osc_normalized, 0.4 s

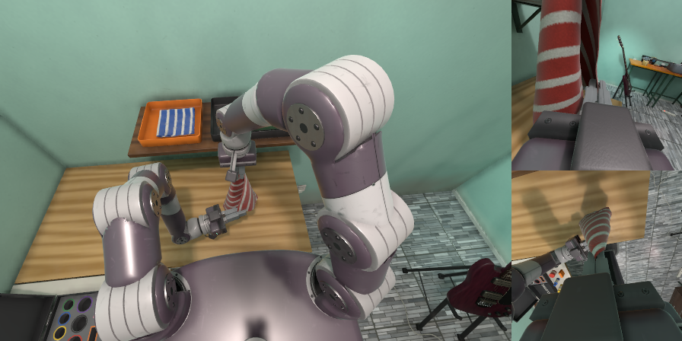R 380 6 1170, 4 2 -100, 0 -100 -2, 5. L 346 9 971, 25 -97 3, -97 -25 0, 6. Base. Head -6 56. Camera 13 -6 1727, 55 -6 -83, -10 -99 0

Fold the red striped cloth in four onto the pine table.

[-0.004, -0.047, -0.004, 0.013, 0.002, -0.154, 0.94, -0.016, -0.030, 0.008, 0.000, 0.000, 0.000, 1.00, 0.000, 0.000, 0.000, 0.000, 0.000]
